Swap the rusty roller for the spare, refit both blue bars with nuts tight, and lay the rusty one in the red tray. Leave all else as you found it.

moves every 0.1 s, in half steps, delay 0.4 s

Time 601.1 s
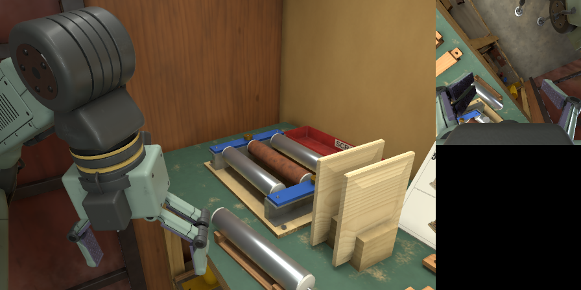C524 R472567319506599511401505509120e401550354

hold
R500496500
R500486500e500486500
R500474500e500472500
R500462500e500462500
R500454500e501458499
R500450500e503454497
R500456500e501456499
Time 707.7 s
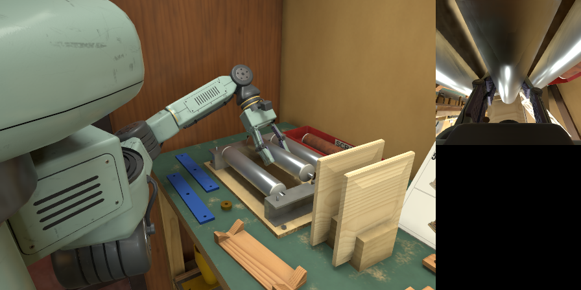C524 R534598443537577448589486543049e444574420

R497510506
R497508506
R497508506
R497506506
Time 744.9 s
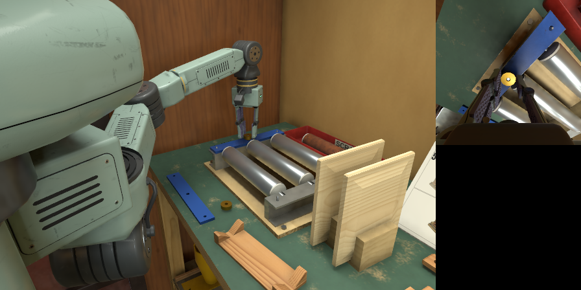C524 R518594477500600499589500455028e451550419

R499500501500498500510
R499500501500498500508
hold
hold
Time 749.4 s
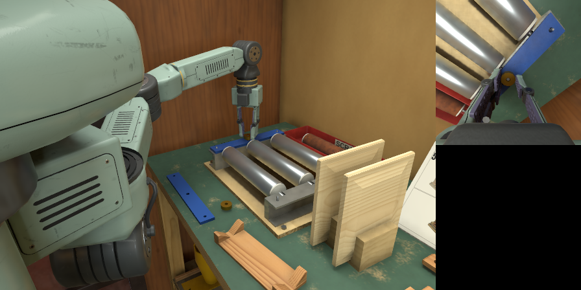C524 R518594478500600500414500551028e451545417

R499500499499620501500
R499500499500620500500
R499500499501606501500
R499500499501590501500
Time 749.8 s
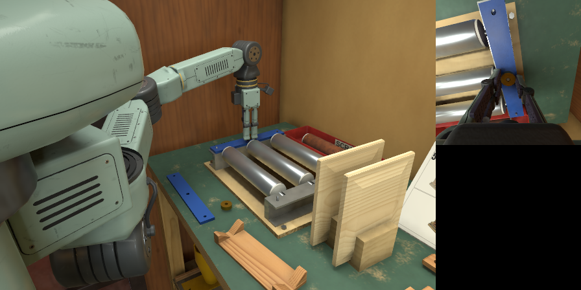C524 R518594478501600501475500597028e450547418

R497500500500578500500
R497500500499572501500
R497500500500574500500
R499500499500574500500
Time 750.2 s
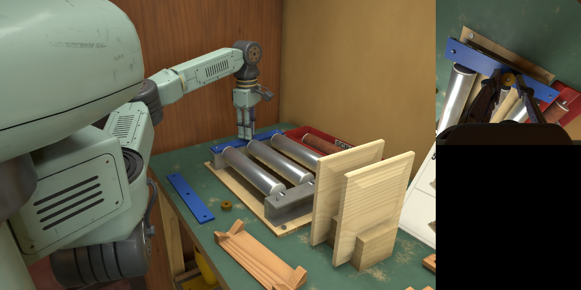C524 R518594477501600500567499575028e451548418

R499500499500558500500
R499500501500528503500
hold
hold
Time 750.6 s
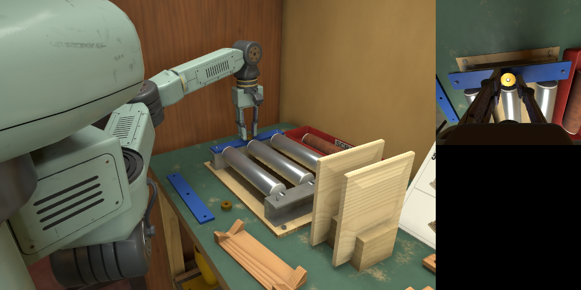C524 R518594478501600500596499527028e451549418

R497500500500502500500
R497500500500504500500
R497500500500520500500
R499500501500538500500
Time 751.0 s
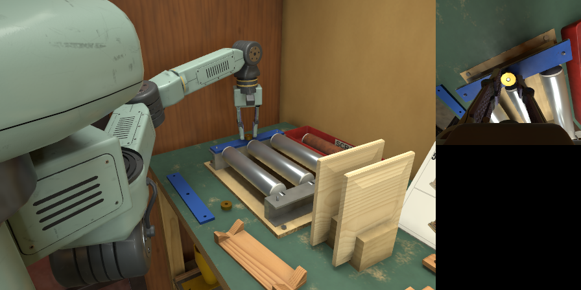C524 R518594477500600500600500501028e451549419

R499500501500548500500
R499500501501546501500
R497500500501530501500
hold
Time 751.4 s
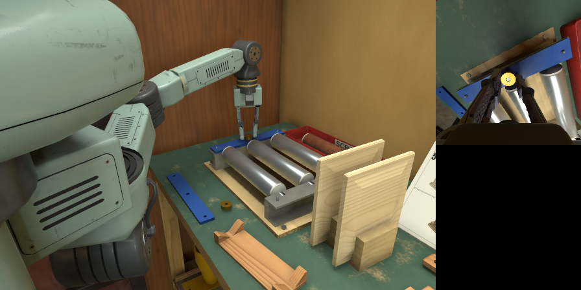C524 R518594477500600500600500496028e451549419

hold
R500500500500500500500
hold
hold
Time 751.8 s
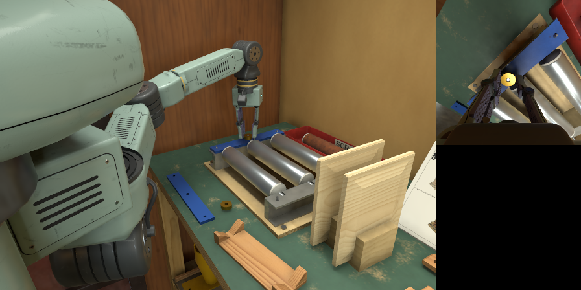C524 R518594477500600500595500468028e451550419

hold
R500500500500500500524
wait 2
R500500500
hold
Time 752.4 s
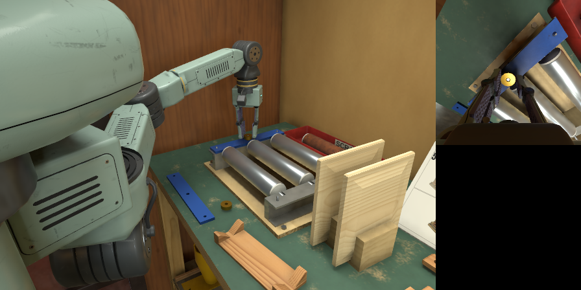C524 R518594477500600500594500467028e451550419

hold
R500498500
R496488498
R493474496
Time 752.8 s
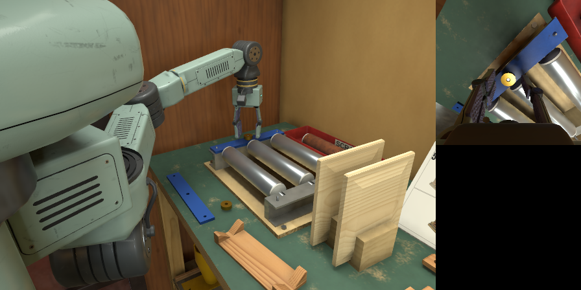C524 R518594477500600500594500467052e451550419

R478472485509496497500
R457476472520490495500
R437486460530480488500
R432494455537472484500
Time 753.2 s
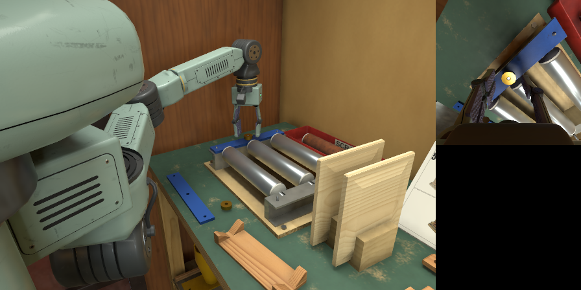C524 R517592477500600500594500467052e451549418

R426502449534466481500
R416508439524462479500
R408514433512460480500
R404522432496458484500e402524436
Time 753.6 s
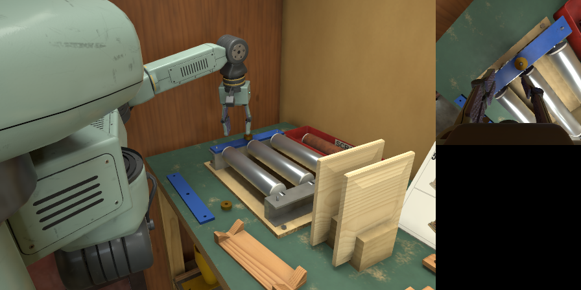C524 R507588471505598519597499477052e432546415

R409530434479458490500
R411538433462458498500
R419544439453462503500
R433550451455470508500
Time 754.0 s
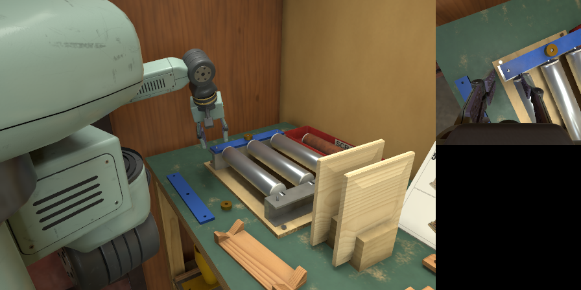C524 R488590457510592537599487505052e403547401

R453550465463478508500
R476538481479490507500
R490526493490496504500
R496512498
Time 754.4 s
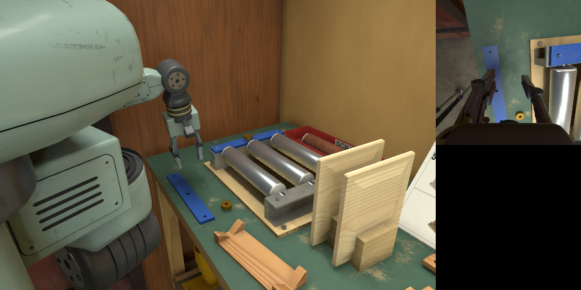C524 R470598443504599514593491537052e390551391

R500504500500500500500
R500500500
hold
R500506500
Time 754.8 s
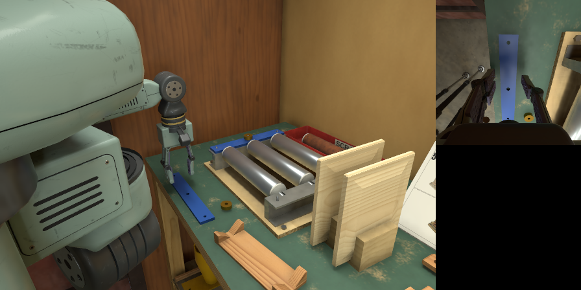C524 R465606439500600500590500544052e390554391

R501520499
R501530499
R501532499500502500500
R501528499
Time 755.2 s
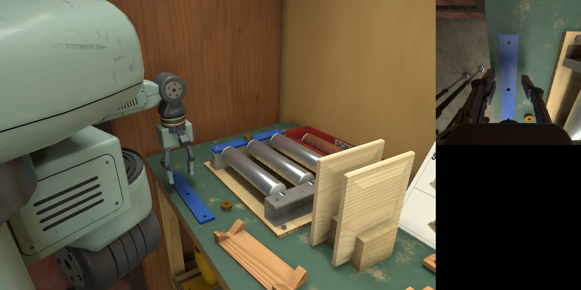C524 R465606439500600500590500544052e389554391

R500522500
R500516500
hold
R500502500
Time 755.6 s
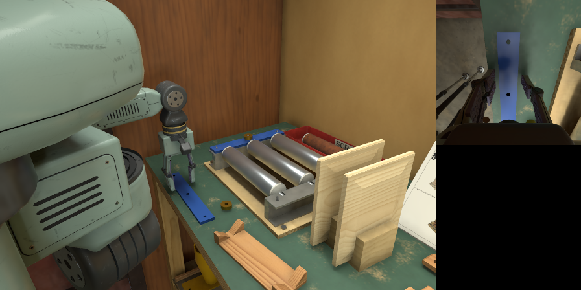C524 R465612439500600500590500543052e389557391

hold
hold
R500500500500500500460
R500500500500500500460
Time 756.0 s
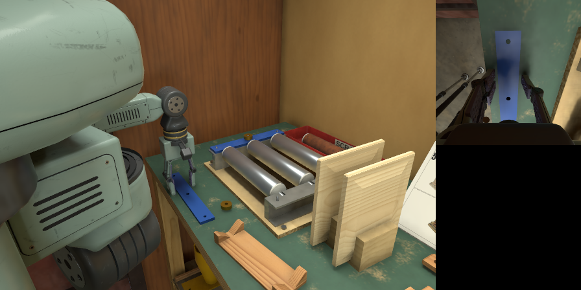C524 R465615439500600500590500543052e389559391

R500500500500500500460
R500500500500500500460
R500500500500500500460
R500500500500500500490
R500500500500500500490
R500500500500500500490
